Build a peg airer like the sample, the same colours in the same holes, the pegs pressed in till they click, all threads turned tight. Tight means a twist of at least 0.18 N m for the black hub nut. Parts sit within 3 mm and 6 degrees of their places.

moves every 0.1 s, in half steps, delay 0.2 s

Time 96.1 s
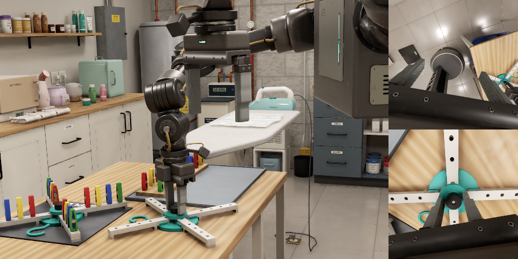C510 R487610570500600500578500437038e502513623 L511532456500600500441500581110e539447403

R500500500500392500500
R500500500500392500500e493474487
R500500500500394502500
R500498500500394502500
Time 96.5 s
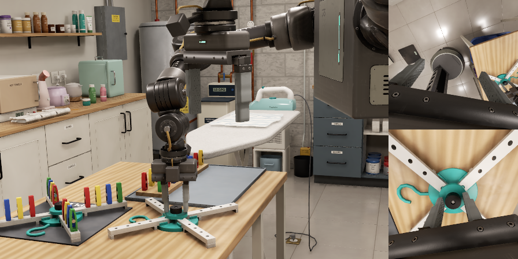C510 R487609570501600500599499511038e500508621 L511532456500600500441500581110e539447403

R500498500500394500500
R500500500500392500500e493472483
R500500502500394500500
R500498500500396500500e497488490
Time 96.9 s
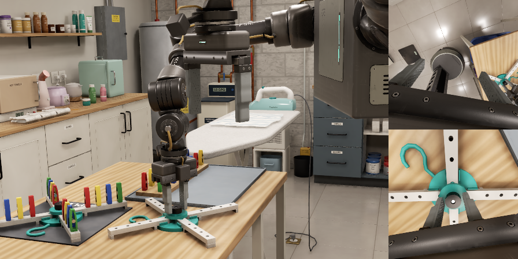C510 R487609570500600500570500572038e499505619 L511532456500600500441500581110e539447403

R500498500500394500500
R502500500500392500500e500502500
R502500500500392500500e500506500
R500500500500394500500
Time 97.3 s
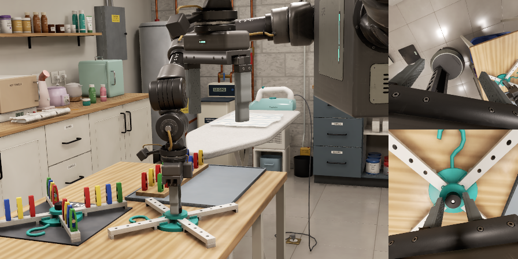C510 R487609570500600500489500599038e499501617 L511532456500600500441500581110e538447403

R498500502500394502500e500502500
R500500500500394502500
R502500500500394500500e502504506
R500498500500394500500
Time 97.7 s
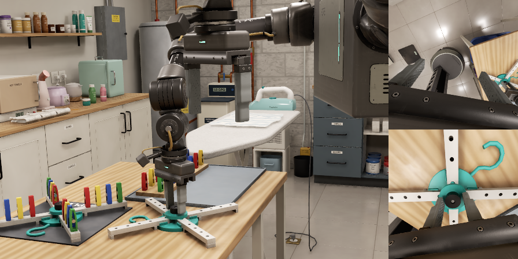C510 R487609570500600500422500563038e499501617 L511532456500600500441500581110e538447403

R500500502500392500500e500504500
R500498500500394500500
R500500500500394500500e500504500
R500500500500394500500
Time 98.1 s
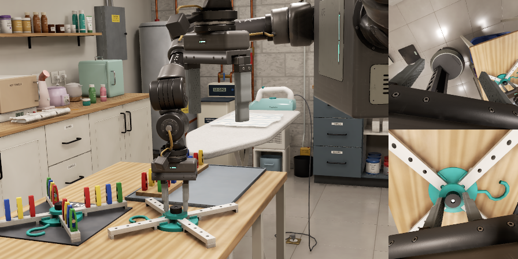C510 R487609570500600500400500499038e499501617 L511532456500600500441500581110e539447403

R500500500500392500500
R500498500500400500500
R500498500500436500500
hold
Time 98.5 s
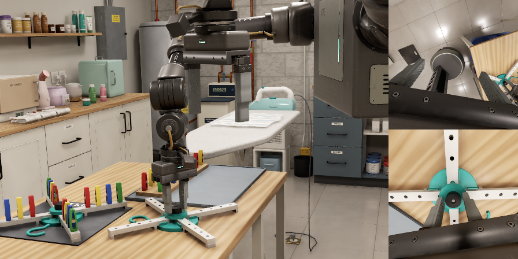C510 R487609570500600500436500423038e498498615 L511532456500600500441500581110e538447403

hold
R500500502500500500462
hold
hold
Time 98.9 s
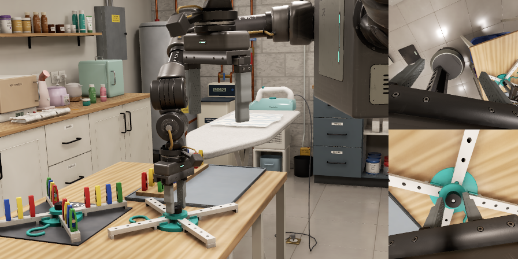C510 R487609570500600500444500417032e498497615 L511532456500600500441500581110e538447403

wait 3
R500506500
R500510500500508500500
R500510500500544500500
R500510500500584500500
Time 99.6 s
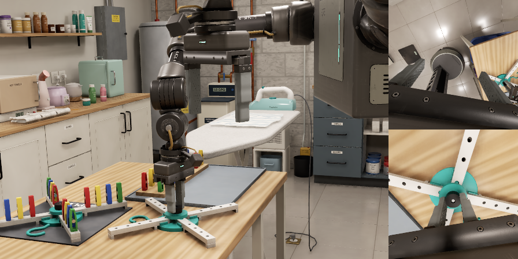C510 R487609570500600500444500417027e498497615 L511532456500600500441500581110e538447403

R500512500500602500500
R500512500500608500500
R500512500500608500500
R500512498500608500500
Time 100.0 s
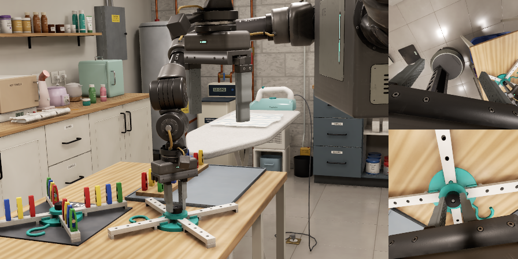C510 R487609570500600500411500454027e499501617 L511532456500600500441500581110e538447403

R500512498500608500500
R500512500500608500500
R500512500500608500500
R500512500500608500500
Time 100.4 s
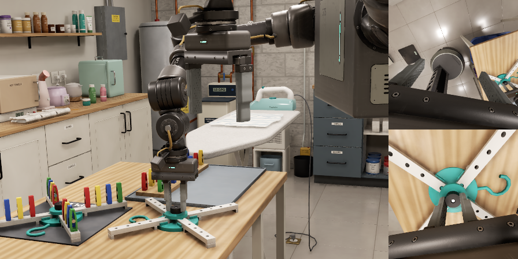C510 R488609570500600500408500539027e500508621 L511532456500600500441500581110e538447403

R500512500500608500500
R498512500500608500500e506524504
R498512500500608500500
R498512500500608500500
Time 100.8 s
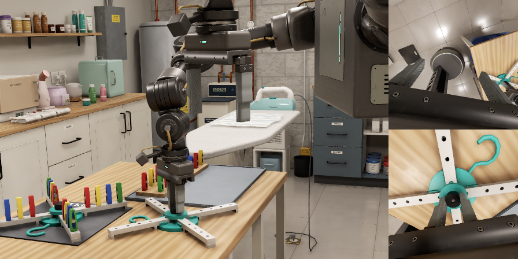C510 R488609570500600500463500593027e501513622 L511532456500600500441500581110e539447403

R500512502498608500500e504512504
R500512502498608500500e502506502
R500512502500608500500e504512502
R500512502500608500500e502506500
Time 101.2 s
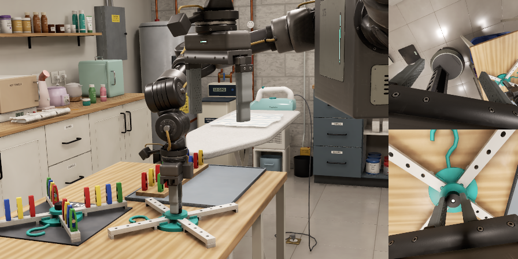C510 R488609570500600500530500595027e502515623 L511532456500600500441500581110e539447403

R500512502500608500500e502508500
R500512502500608500500e500504498
R500512502500608500500e502506502
R500512502500606500500e504510504
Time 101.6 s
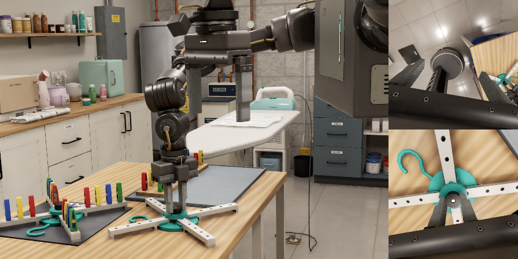C510 R487609570500600500593500537027e502515623 L511532456500600500441500581110e539447403

R500512504500610500500e502506502
R502512504500608500500e504510504
R502512502500608500500e502504502
R502512502500610500500e502506502
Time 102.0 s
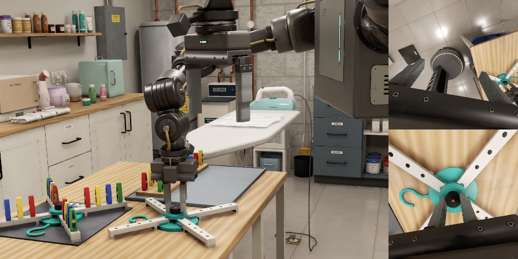C510 R487609570500600500592500461027e502515623 L511532456500600500441500581110e539447403

R502512502500608500500e506516504
R502512502500602500500e508522507
R502512502500566500500e506520502
hold
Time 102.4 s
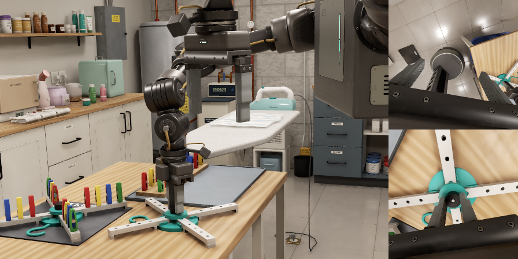C510 R487609570500600500538500407027e503517623 L511532456500600500441500581110e539447403

hold
hold
R502508502
R502506502500502500511
hold
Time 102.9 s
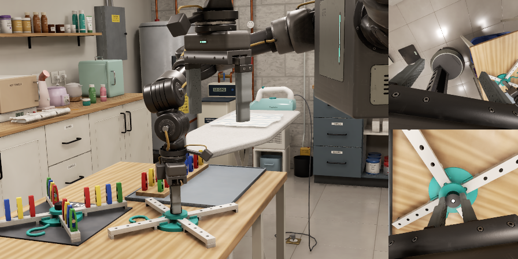C510 R487609570500600500519500402027e503517623 L511532456500600500441500581110e539447403

hold
hold
R502498500
R502496500
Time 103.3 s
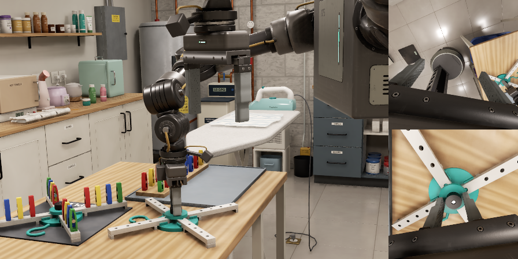C510 R487610570500600500518500402038e503518624 L511532456500600500441500581110e539447403

R500496500500492500500e494482496
R500498500500456500500e490468493
R500498500500416500500
R500500500500396500500
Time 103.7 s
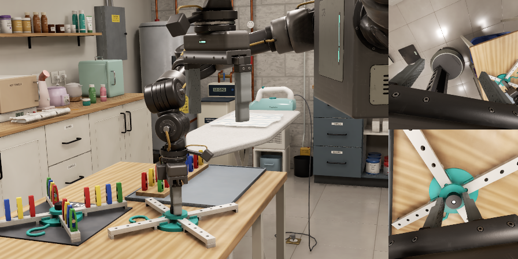C510 R487609570500600500531500405038e502514623 L511532456500600500441500581110e539447403

R500500500500394500500
R500500500500394500500
R500500500500394500500
R500500500500392500500
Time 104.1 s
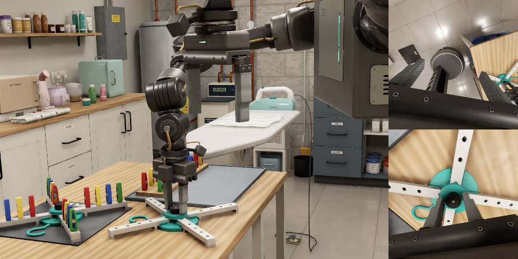C510 R487609570500600500583500445038e501511622 L511532456500600500441500581110e539447403

R500498500500394500500
R502500500500394500500e493476485
R500500500500396500500
R500500500500394500500
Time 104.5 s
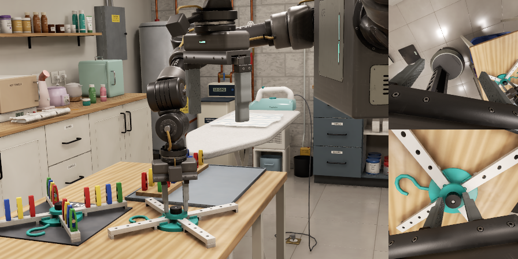C510 R487609570500600500596500529038e500506620 L511532456500600500441500581110e539447403

R500500500500394500500e495474488
R500500500500394500500
R500498500500394500500e498488496
R500500500500394500500e502506504
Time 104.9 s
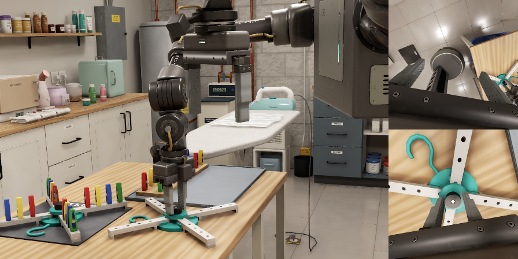C510 R487609570500600500555500583038e499502617 L511532456500600500441500581110e539447403

R500500502500394500500
R500500502500394500500e500500500
R500500500500392500500
R502500500500394500500e502504506
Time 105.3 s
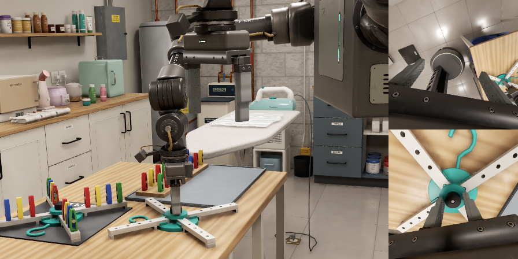C510 R487609570500600500471500596038e499501617 L511532456500600500441500581110e538447403

R500500500500394500500
R500500500500396500500e502506504
R500500500500394500500
R500500500500394500500e500502500
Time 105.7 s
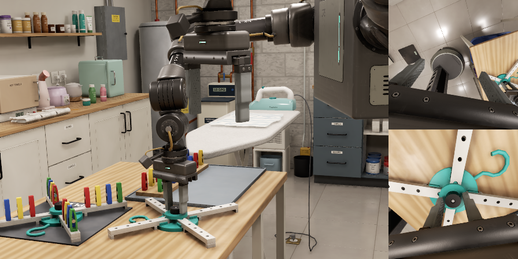C510 R487609570500600500412500547038e499501617 L511532456500600500441500581110e539447403

R500500500500400500500
R502500500500438500500
R500498500500476500500
hold
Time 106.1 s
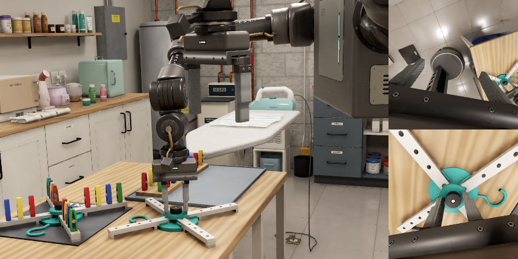C510 R488609570500600500401500483038e498500616 L511532456500600500441500581110e539447403

R500500500500500500462
hold
hold
hold
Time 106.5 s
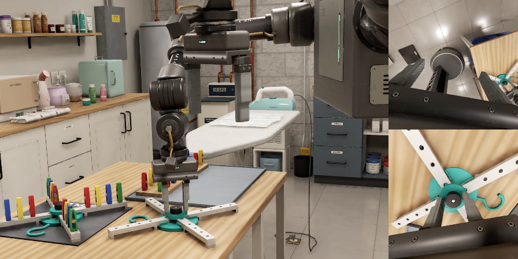C510 R488609570500600500402500481034e498500616 L511532456500600500441500581110e539447403

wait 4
R500508500
R500514500500508500500
R500516500498546500500
R500516500498584500500
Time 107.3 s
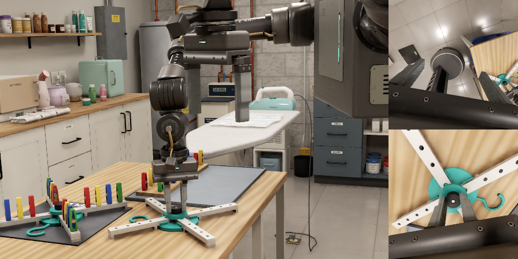C510 R488609570500600500402500482027e498501616 L511532456500600500441500581110e538447403

R500516500500604500500
R500516500500610500500
R500516500500610500500
R500516500500610500500
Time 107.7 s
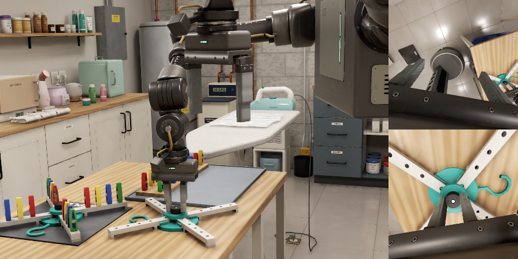C510 R488609570500600500408500540027e500506619 L511532456500600500441500581110e538447403

R500516502500608500500
R500516502500610500500
R500516502500610500500
R500516502500610500500
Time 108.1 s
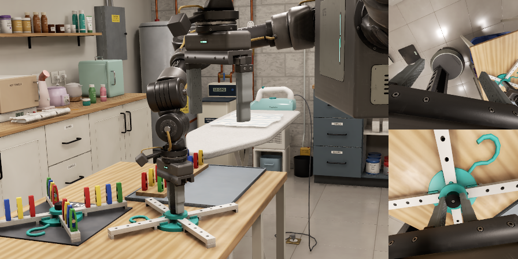C510 R488609570500600500456500590027e501510621 L511532456500600500441500581110e539447403

R498516502500608500500e508528505
R498516502500610500500e506522502
R500516502500612502500e502510500
R500516502500604500500e502510500
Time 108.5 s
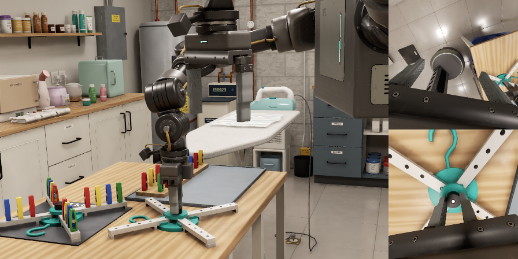C510 R488609570500600500532500595027e502515623 L511532456500600500441500581110e539447403

R500516502500566500500
R500516502500524500500
hold
hold
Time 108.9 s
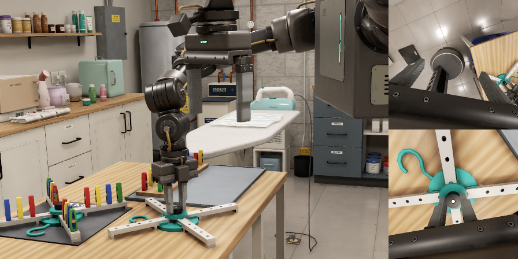C510 R488609570500600500585500552027e502516623 L511532456500600500441500581110e539447403

R500516502500524500500
R500516502500548500500e500502498
R500516502500558500500e500500498
R500516502500556500500e502508500
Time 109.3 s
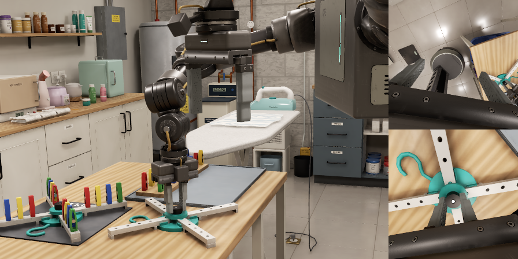C510 R488609570500600500589500546027e502516623 L511532456500600500441500581110e539447403

R500516502500536500500
hold
hold
hold
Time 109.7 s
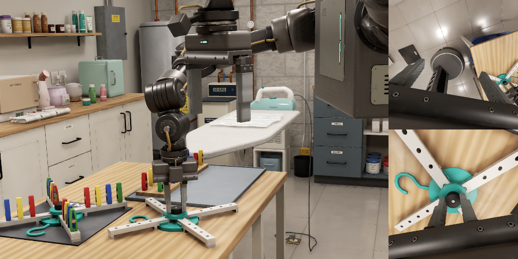C510 R488609570500600500599500512027e502516623 L511532456500600500441500581110e539447403

R500516502500524500500
R500516502500548500500e502508500
R500516502500558500500e500502498
R500516502500560500500e502506500
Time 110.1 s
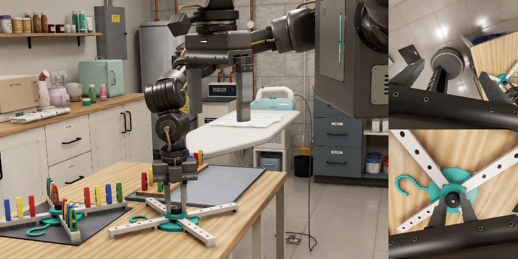C510 R488609570500600500600500500027e502516623 L511532456500600500441500581110e539447403

R500516502500560500500e504516500
R500516502500556500500e506520504
R500516502498536500500e506518504
hold
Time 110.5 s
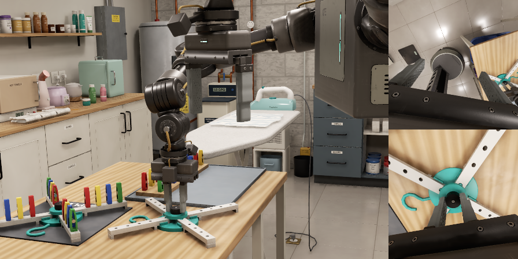C510 R487609570500600500592500460027e502517623 L511532456500600500441500581110e539447403

hold
hold
R500518502
R500520502500498500500
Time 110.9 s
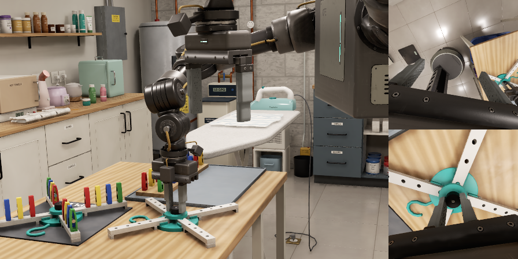C510 R487609570500600500587500450027e503517623 L511532456500600500441500581110e539447403

R500520502500474500500
R500520502500444500500
R500520502500430500500
R500520502500428500500
R500520502500428500500e495492490
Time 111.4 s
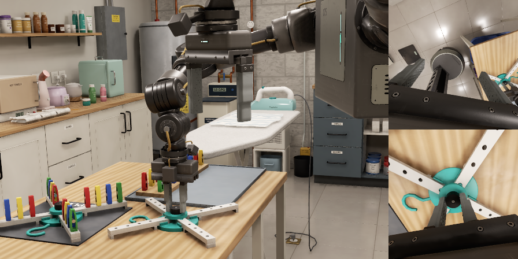C510 R487609570500600500598500480027e502515623 L511532456500600500441500581110e538447403

R500520502500426500500
R500520502502426500500
R500520502502426500500
R500520502500428500500
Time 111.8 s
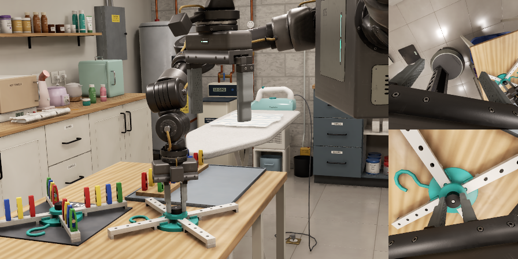C510 R488609570500600500597500526027e501513622 L512532456500600500441500581110e539447403

R500518502500428500500
R500518502500428500500
R500518502500432500500e495492486
R500518502500456500500
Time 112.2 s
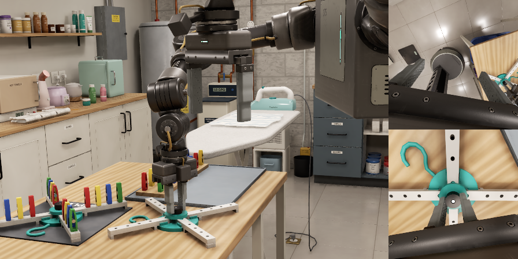C510 R488609570500600500566500575027e500509621 L511532456500600500441500581110e539447403

hold
hold
hold
R500512502
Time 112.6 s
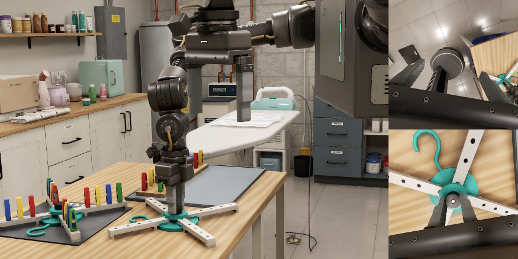C510 R488609570500600500551500586027e500507620 L511532456500600500441500581110e538447403

R500506502500500500513
hold
hold
hold
R500496500
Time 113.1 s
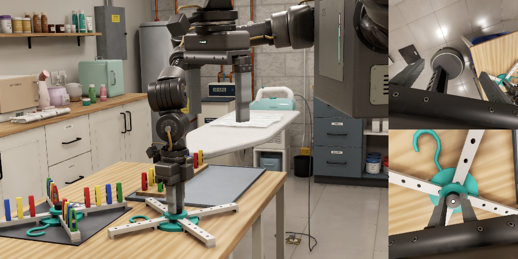C510 R487610570500600500551500586038e500507620 L511532456500600500441500581110e539447403

R500478500
R500460500500496500500
R500462500502476500500
R500476500500454500500
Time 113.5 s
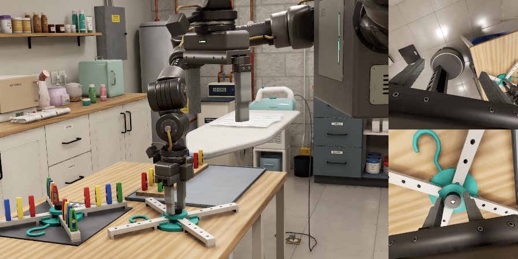C510 R487607570500600500550500586040e500504621 L511532456500600500441500581110e539447403

R502488500500438500500
R500494500500430500500
R500498500500428500500
R500498500500426500500e497478490
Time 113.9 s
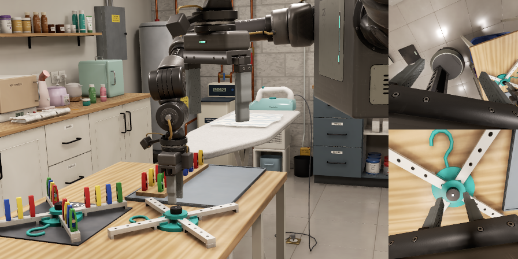C510 R487602570500600500517500599040e499500620 L511532456500600500441500581110e539447403

R500498500500428500500
R500498500500426500500
R500496500500426500500
R502498500500426500500
